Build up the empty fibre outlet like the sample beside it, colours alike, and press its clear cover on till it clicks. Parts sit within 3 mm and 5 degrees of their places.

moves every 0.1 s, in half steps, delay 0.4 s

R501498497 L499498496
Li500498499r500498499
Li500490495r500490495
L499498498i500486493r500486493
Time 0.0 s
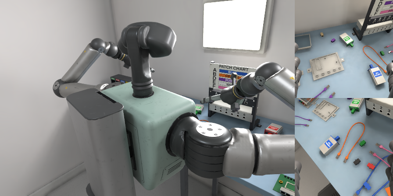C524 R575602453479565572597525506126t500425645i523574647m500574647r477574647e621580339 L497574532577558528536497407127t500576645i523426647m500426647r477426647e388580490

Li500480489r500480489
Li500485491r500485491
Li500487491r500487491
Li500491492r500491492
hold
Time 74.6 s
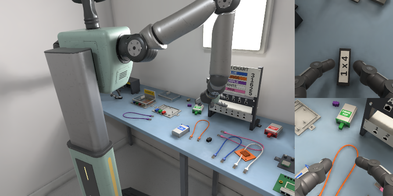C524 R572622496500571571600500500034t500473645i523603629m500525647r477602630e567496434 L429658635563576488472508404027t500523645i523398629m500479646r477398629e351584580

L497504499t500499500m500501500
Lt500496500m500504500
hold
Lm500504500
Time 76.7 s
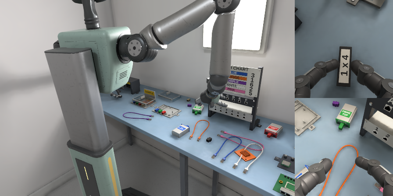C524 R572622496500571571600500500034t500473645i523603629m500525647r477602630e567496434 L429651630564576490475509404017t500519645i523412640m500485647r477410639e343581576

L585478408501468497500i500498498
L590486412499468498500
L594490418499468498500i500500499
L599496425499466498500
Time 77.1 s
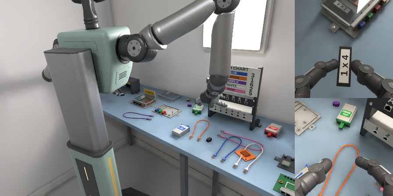C524 R572622495500571571600500499034t500473645i523603629m500525647r477602630e567496434 L441642610564577503494509401017t500519645i523409639m500485646r477410639e335583565

L599500429500466500500
L603504434501468502500
L604506443503468501500e594560471
L592510454502470499500e570528503
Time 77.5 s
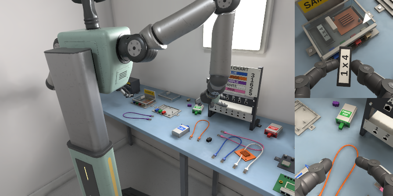C524 R572622496500571571600500500034t500473645i523603629m500525647r477602630e567496434 L459639594562576517516508402017t500519645i523409638m500485646r477410638e341594560

L574512463500474500500e559500547
L567514471500478500500e571480582
L575520478501476502500e600470596
L586526480503472501500e632470582
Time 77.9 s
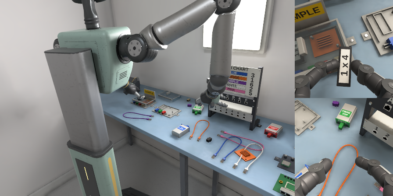C524 R572622496500571571600500499034t500473645i523603629m500525647r477602630e567496434 L483640581557576532540508409017t500519645i523409637m500485646r477409638e362610553

L588530480502474499500t500496498i500500501e635478548
L582536482502478499500t500495498i500501501m500506498r500501501
L563534486500484500500i500502502r500502501
L540530487500488500500i500503502r500503502
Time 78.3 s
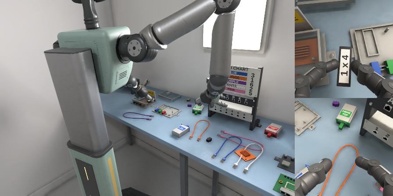C524 R572622496500571571600500499034t500473645i523603629m500525647r477602630e567496434 L501644575549577542557509418017t500519645i523409637m500485646r477409638e379608567

L517520493i500503502
Lt500497499m500504499
L497500499499500498500i500499500r500499499
Li500498499r500498499
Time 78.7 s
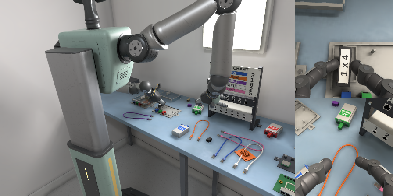C524 R572622496500571571600500499034t500473645i523603629m500525647r477602630e567496434 L517652571542577549568509428016t500519645i523410639m500485646r477411639e405605573

Lm500505498
Li500498499r500498499
hold
L496498498
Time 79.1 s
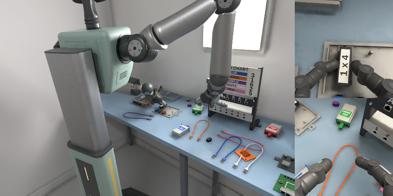C524 R572622496500571571600500500034t500473645i523603629m500525647r477602630e567496434 L519653571541576550570509429017t500519645i523410639m500485647r477410639e409605571

Li500496497
hold
hold
L501500504497498499500
L503502508494496499500
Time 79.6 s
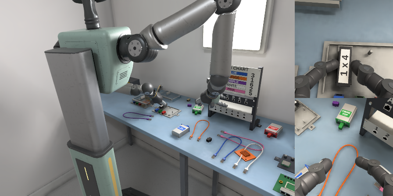C524 R572622496500571571600500500034t500473645i523603629m500525647r477602630e567496434 L519653570541576550570509429017t500519645i523408638m500485647r477410639e409605571

L502502503
L499502498
L497502499499500498500
L497502502
L496504501
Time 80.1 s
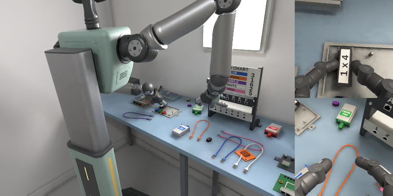C524 R572622496500571571600500500034t500473645i523603629m500525647r477602630e567496434 L519654572541577549571507430017t500519645i523405636m500485647r477410639e408606570

L497506499
L497508499
L499506498
hold
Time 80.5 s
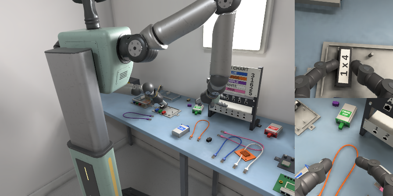C524 R572622496500571571600500500034t500473645i523603629m500525647r477602630e567496434 L520655572541578548571506430017t500519645i523405636m500485647r477410639e408607569

L497502499
hold
hold
R510504479499498498500t500503500m500497500 L497500499t500499499m500503499
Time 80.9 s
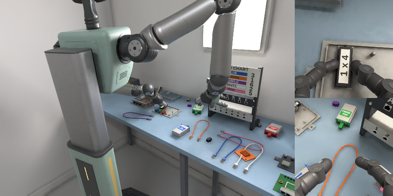C524 R572622496500571571600500500034t500473645i523603629m500525647r477602630e567496434 L520656572541578548571506430017t500519645i523405636m500485646r477410639e408607568

R524512457499496498500t500504499i500499501m500494498 Lt500501500i500499500m500501500
R537516433499496498500t500501500i500500499m500498500 Lm500499500
R548518414499494498500t500501500m500498500 Lt500501500
R556520401498492497500t500503499i500499501m500495499r500498501 Li500500501m500499500
R560524393498492497500t500501500i500502498m500499500r500500499e510538483 Lt500502500i500502502m500499500
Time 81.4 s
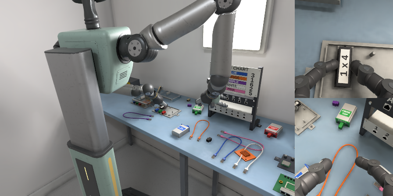C524 R574623493500571570600500501032t500474645i523603629m500524647r477602630e567497433 L520656572541578548571505430017t500519644i523405636m500485646r477410639e408607568

R562528389495492496500i500504496m500502500r500501499e512548482 Lt500504501i500501501m500497500
R561532390492492496500
R560538396489494495500 Lt500505501i500499499
R556546401487494495500
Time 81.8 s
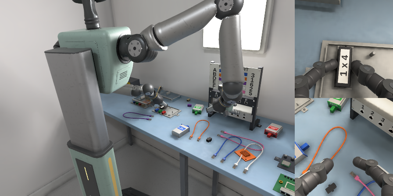C524 R585628473497572569600498506025t500476644i523599632m500519646r477601631e569503430 L520656572541578548571506430019t500519644i523405635m500483647r477410639e408607568

R547554417487494495500 Lt500505501
R536556436488496496500 L497496499
R522550458491498497500 L494476499
R513538477495500496500 L488454501502500499500t500503500i500496497m500498500r500499499
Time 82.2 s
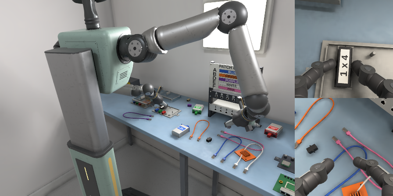C524 R599636449495576564599496512028t500476645i523599632m500522646r477603629e570515424 L520656572541578548571506430024t500521644i523407637m500480647r477410639e408607568

R503518491 L464438508503502498500t500503500i500495496m500495500r500493495
R498504497 L435428515504504495500t500502500i500496497r500491493
L406436526503506493500t500501500i500496497r500491493
R496496501497500499500 L391450532502506496500i500496497r500494495
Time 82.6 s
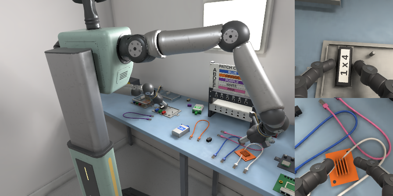C524 R605647437494581558599496516028t500476645i523599632m500522646r477603629e571525421 L519654571541578548571506430027t500524645i523408638m500480647r477410639e407607569

L397462537502506496500i500496497r500496497
L410472538502506496500i500496496
L424478538501506497500i500496496r500499499e393524423
L440482539501506497500e421540392
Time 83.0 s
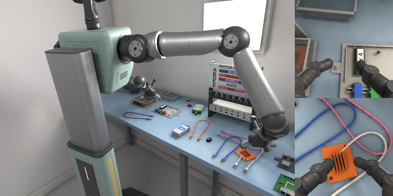C524 R606650436495582558599495516028t500476645i523599632m500522646r477603629e571528421 L503639576546575548568505427034t500527645i523405636m500475647r477401632e387602577

L449486542501504497500e452544385
L451486546502504496500r500497497e480538393
L446486549501504497500e504534400
L441488552502504499500e526532414
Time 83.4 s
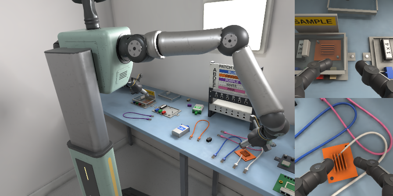C524 R606649436495582557599495516028t500476645i523599632m500522646r477603629e571528420 L485633585550573546565504424034t500527645i523403634m500475647r477398630e364607560

L434492555502504499500e517516461
L427492553e490494510
L407490559500504500500e454474529
L388490560499506498500
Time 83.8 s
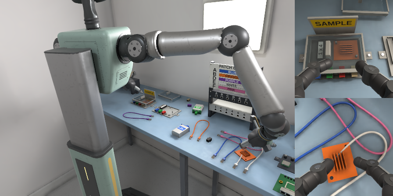C524 R606649436495582557599495516028t500476645i523599632m500522646r477603629e571528421 L473631595553572545563503422034t500527645i523404635m500475647r477400631e364616537

L377490551
L373488541500504500500
L373488527502506499500e409444473
L371490513501506497500e416444456
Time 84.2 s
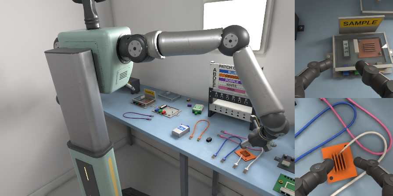C524 R606650436495582557599495516028t500476645i523599632m500522646r477603629e571528421 L455629608555571544560503420034t500527645i523404635m500475647r477400631e355611540

L369490500499506498500e432450440
L372488486500506500500
L374488472500506500500
L382488462499506498500e456448421
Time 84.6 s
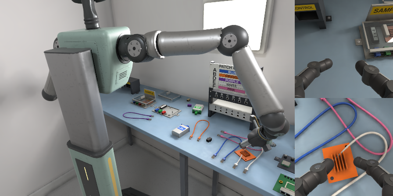C524 R606650436495582557599495516028t500476645i523599632m500522646r477603629e571528421 L428628615557571541557502418034t500527645i523404635m500475647r477400631e335599535

L401484459499506498500e458444432
L422482468500506500500e473458450
L442486486500504500500
L459488504499502498500
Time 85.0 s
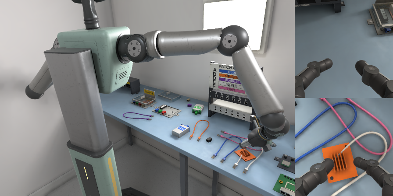C524 R606650436495582557599495516028t500476645i523599632m500522646r477603629e571528420 L400626611559571538553501415034t500527645i523404635m500475647r477400631e324589518

L480494506
hold
L498502501
hold
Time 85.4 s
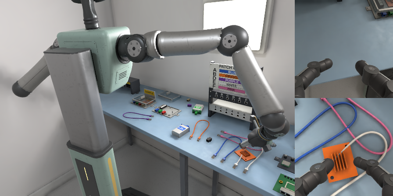C524 R606649436495582557599495516028t500476645i523599632m500522646r477603629e571528420 L384622605561571536550500414034t500527645i523404635m500475647r477400631e320582511

hold
hold
R500498500
R502498499 L498502501
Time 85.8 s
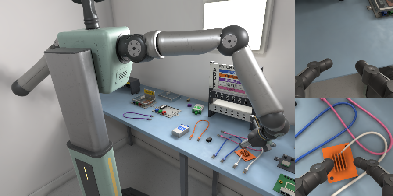C524 R606650436495582557599495516028t500476645i523599632m500522646r477603629e571528421 L383622606561571535550500413034t500527645i523404635m500475647r477400631e320582512

hold
L498500501
R498498501
hold
R493504500501500497500
R484512499502500496500
R486522497502500496500
R492530498501500497500
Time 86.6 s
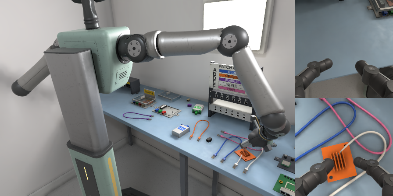C524 R606649436495582557599495516028t500476645i523599632m500522646r477603629e571528420 L383622606561571535550500413034t500527645i523404635m500475647r477400631e320582512

R496530501
R498524501
R498514501
hold
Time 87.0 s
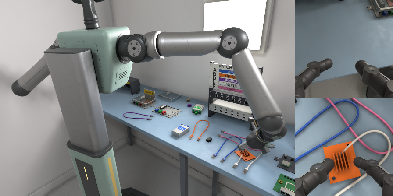C524 R604653435497582558599493516028t500476645i523599632m500522646r477603629e570532420 L383622606561571535550500413034t500527645i523404635m500475647r477400631e320582512

hold
Ri500503497
Rt500504500m500497500
Rm500496500
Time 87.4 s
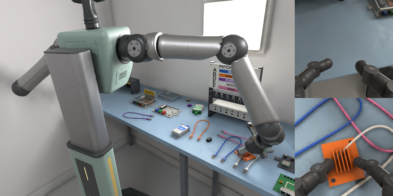C524 R604658436497582558599492516028t500476645i523599632m500522646r477603629e570535419 L383622606561571535550500413034t500527645i523404635m500475647r477400631e320582512

Rt500504500m500496500
Rt500504500m500496500
Rt500504500m500496500
Rt500504500m500496500
Rt500499500m500496500
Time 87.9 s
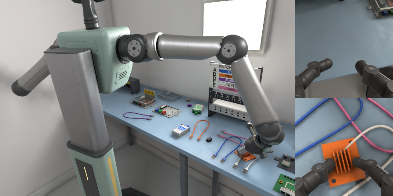C524 R604658436497582558599492515022t500479645i523599633m500519646r477603629e570535419 L383622606561571535550500413034t500527645i523404635m500475647r477400631e320582512

Rm500495500
Rm500495500
Rm500495500
Rm500494500
Rt500502500m500497499
Rt500507498i500502498m500490496r500497503
Rt500512496i500499501m500485492r500494505
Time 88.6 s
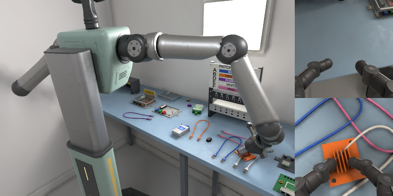C524 R604658436497582558598492516016t500480645i523599633m500513647r477603629e570535419 L383622606561571535550500413034t500527645i523404635m500475647r477400631e320582512

Rt500513495i500496503m500481491r500494505
Ri500494504m500482491r500494505
Ri500494504r500494505
Ri500493504r500494505
Ri500493504r500494504
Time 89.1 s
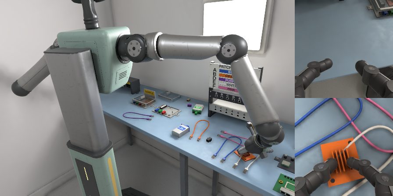C524 R604657436497582558598492516009t500484644i523597634m500511646r477599632e570535419 L383622606561571535550500413034t500527645i523404635m500475647r477400631e320582512

Ri500493504r500496503
Ri500493504r500497502
R495486503i500493504r500497502
R491464511i500494503r500499501
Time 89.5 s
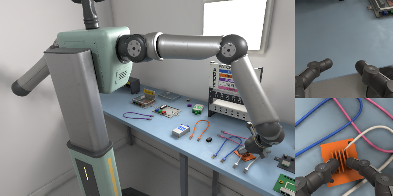C524 R604657436497582558598492516009t500484644i523589639m500511646r477592638e570535419 L383622606561571535550500413034t500527645i523404635m500475647r477400631e320582512

R479450536500496500500t500507498m500487494r500499501
R460450566500492500500t500503499i500497501m500493497
R447460590500490500500i500499500m500494497r500501500e504426534
R439470605500488500500t500503499e503436537
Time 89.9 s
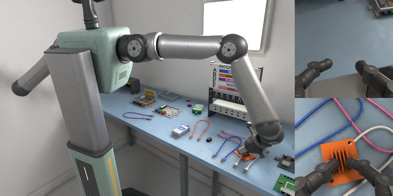C524 R603656436497582558599493515009t500483644i523581644m500510646r477588640e570530420 L383622606561571535550500413034t500527645i523404635m500475647r477400631e320582512

R433478611500488500500i500502499e503452532
R435482610500488500500t500504498m500493497
R433486611500488500500t500504499i500501500m500494498
R433490611500488500500i500499500
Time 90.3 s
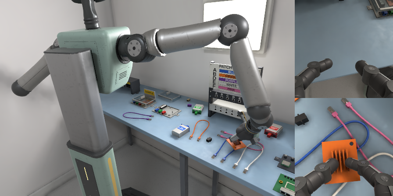C524 R595646452494582557597492521009t500483644i523578645m500509646r477589640e571515426 L383622606561571535550500413034t500527645i523404635m500475647r477400631e320582512

R433492611501488502500i500499500
R433494611501488502500t500505498m500493497e508512512
R433496611500488500500t500507497m500491495
R435498610500488500500t500508497i500500501m500489495
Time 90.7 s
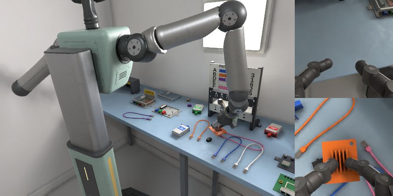C524 R580643477489582556595492529009t500482644i523580644m500509645r477588641e571509431 L383622606561571535550500413034t500527645i523404635m500475647r477400631e320582512

R437500609500488500500t500509496m500487493
R440502600500488500500t500510496m500485493
R447502590500490500500t500511496i500499500
R459500572500494500500
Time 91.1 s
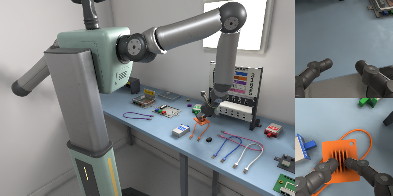C524 R566643502484582555592492538009t500482644i523578644m500509645r477588641e574515432 L383622606561571535550500413034t500527645i523404635m500475647r477400631e320582512

R465500563500494500500t500507497i500499500m500490495
R464502564500492500500t500503499m500495498r500501500
R451508580500490500500i500501500r500501499
R442514596500490500500t500504498m500494497
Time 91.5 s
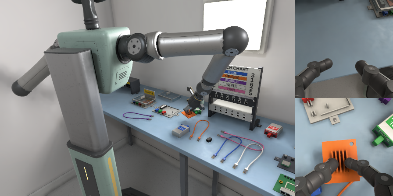C524 R553644524479582554589492545008t500482644i523578645m500509645r477588641e572543423 L383622606561571535550500413034t500527645i523404635m500475647r477400631e320582512

R440518597500490500500i500501499r500499500
R448518584499490498500r500497501
R461518563t500506498m500492497r500496502
R472518541500496500500t500507498m500490496r500495503
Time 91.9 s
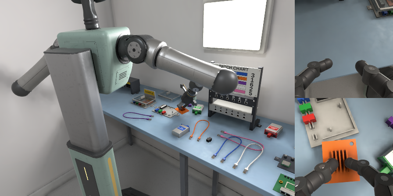C524 R546645537477581553586492550009t500482644i523578645m500509645r477588641e567568427 L383622606561571535550500413034t500527645i523404635m500475647r477400631e320582512

R485512517t500506498i500499501m500491496r500494503
R496502505t500504499m500495498
Ri500501500r500498501
Rr500499500
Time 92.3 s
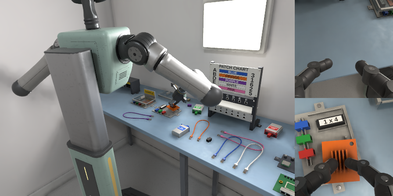C524 R534650558473582551583492556009t500482644i523579644m500509645r477585642e561589448 L382622607561571535550500413034t500527645i523404635m500475647r477400631e320582512

hold
hold
R501498497
R501498494
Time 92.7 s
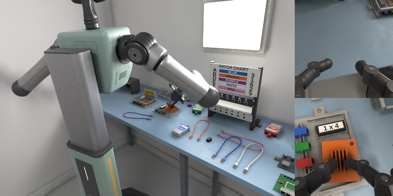C524 R533651559473582551582492557009t500482645i523579645m500509645r477579644e561590449 L382622606561571535550500413034t500527645i523404635m500475647r477400631e320582512

hold
R501500497
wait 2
R498500504486482497500
R496500508472466495500
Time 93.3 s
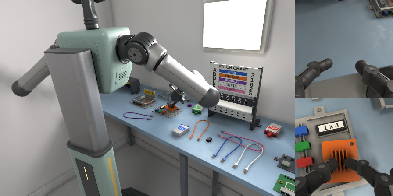C524 R533651559473582551582492556009t500482645i523579644m500509645r477579644e561590449 L382622606561571535550500413034t500527645i523404635m500475647r477400631e320582512

R500496510479476495500m500494497
Rt500506498m500492497
Rt500504498i500499500m500494497r500499501
R500496493500498500500m500495498
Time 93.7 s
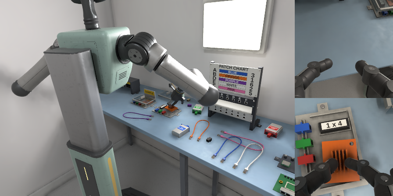C524 R532651559469587539574497567009t500482645i523579644m500509645r477579644e563589459 L382622606561571535550500413034t500527645i523404635m500475647r477400631e320582512

Ri500501500r500500501
Rr500501500
Rt500504499r500501499
hold
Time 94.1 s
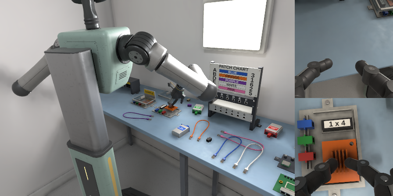C524 R532651560468588535572499570009t500482644i523578645m500509645r477579645e563589463 L382622606561571535550500413034t500527645i523404635m500475647r477400631e320582512

R499500498
R499504498500502500500e506490501
R501508497e508486502
R502506499e507490500
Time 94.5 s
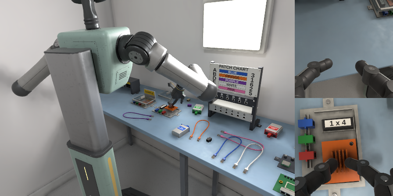C524 R533651560468588534571499570009t500482644i523580644m500509645r477580645e563589463 L383622606561571535550500413034t500527645i523404635m500475647r477400631e320582512

R499508498e504496502
R501512497
R501516497
R499516498
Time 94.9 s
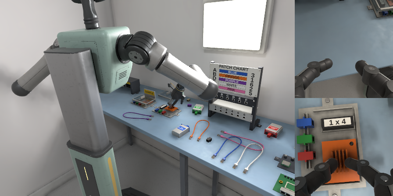C524 R533653560468588534572499569009t500482644i523580644m500509645r477580644e564587463 L382622606561571535550500413034t500527645i523404635m500475647r477400631e320582512

R499510498
R499504498
Rm500494497
Rt500506498i500499500m500492497r500499501
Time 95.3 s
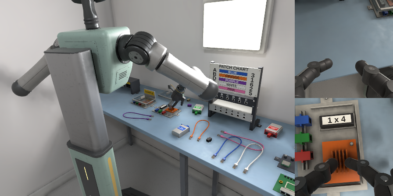C524 R533656560468588534572499569009t500482644i523580644m500509645r477580644e564588463 L382622606561571535550500413034t500527645i523404635m500475647r477400631e320582512

Rt500507497m500490495r500498501
Rt500506498i500502499m500492496r500501500
Rt500501499i500511494m500501499r500510494
R499500498t500496500i500514492m500510501r500520488
Rt500494501i500513492m500513502r500519487
Rt500493501i500513491
Rt500493502i500511491r500505496
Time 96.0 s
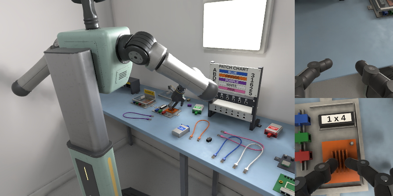C524 R533656560468588534572499569009t500482644i523580644m500509645r477580644e564588463 L382622606561571535550500413034t500527645i523404635m500475647r477400631e320582512

Rt500494501m500503500r500507494
Rt500495501i500503497
R501488502499500498500i500502498r500504497
R503468508t500501500
